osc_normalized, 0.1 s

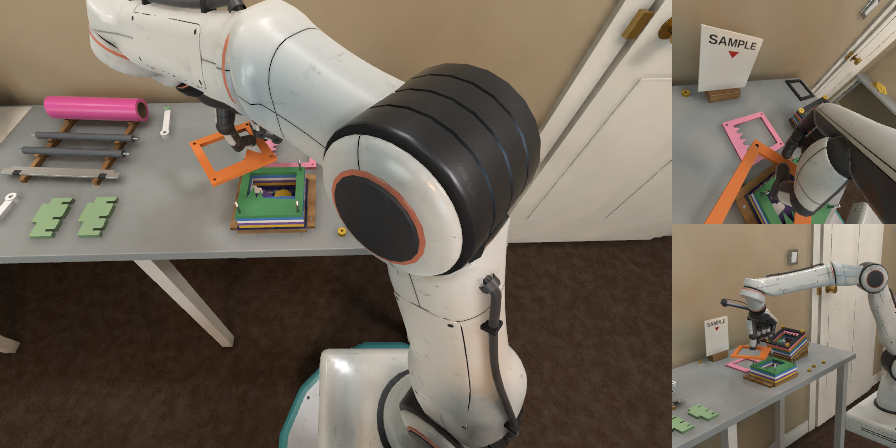R 530 311 888, 3 4 -100, 53 -85 -1, 1, tips 24 51 154, 26 82 156, 9 64 89, -14 61 80, -31 59 73. Base. Head 0 54. Camera 14 158 1329, 58 0 -81, 0 -100 0

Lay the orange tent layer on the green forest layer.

[-0.112, -0.097, 0.009, -0.002, -0.003, -0.159, 1.00, 0.000, 0.000, 0.000, 0.000, 0.000, 0.000, 0.000, 0.000, 0.000, 0.000, 0.000, 0.000, 0.000, 0.000, 0.000, 0.000, 0.000, 0.000, 0.000, 0.000]
